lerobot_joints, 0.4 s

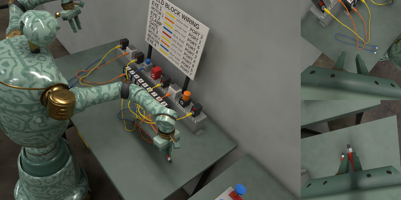R joints 86 -5 76 103 -43 -111 31, 390 -573 969, 0 -25 -97, -100 -1 0, 13. L joints 110 77 -73 118 150 -115 21, 412 311 1115, 16 -30 -94, -89 -45 -1, 32. Torso joints 286. Base. Camera -128 -950 1937, 49 50 -71, 79 -60 12
{"right_j1.pos": 86.4, "right_j2.pos": -5.4, "right_j3.pos": 76.0, "right_j4.pos": 103.4, "right_j5.pos": -42.8, "right_j6.pos": -110.8, "right_j7.pos": 30.7, "right_grip.pos": 12, "left_j1.pos": 110.2, "left_j2.pos": 77.1, "left_j3.pos": -72.7, "left_j4.pos": 118.5, "left_j5.pos": 150.0, "left_j6.pos": -114.6, "left_j7.pos": 21.2, "left_grip.pos": 29, "t1.pos": 286.3, "forward.pos": 0.0, "left.pos": 0.0, "turn_left.pos": 0.0}

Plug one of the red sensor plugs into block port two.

{"right_j1.pos": 87.3, "right_j2.pos": 6.2, "right_j3.pos": 71.9, "right_j4.pos": 104.8, "right_j5.pos": -25.3, "right_j6.pos": -114.7, "right_j7.pos": -6.1, "right_grip.pos": 0, "left_j1.pos": 110.3, "left_j2.pos": 77.1, "left_j3.pos": -72.7, "left_j4.pos": 118.4, "left_j5.pos": 150.1, "left_j6.pos": -114.8, "left_j7.pos": 21.4, "left_grip.pos": 29, "t1.pos": 285.6, "forward.pos": 0.2, "left.pos": -0.1, "turn_left.pos": 0.0}
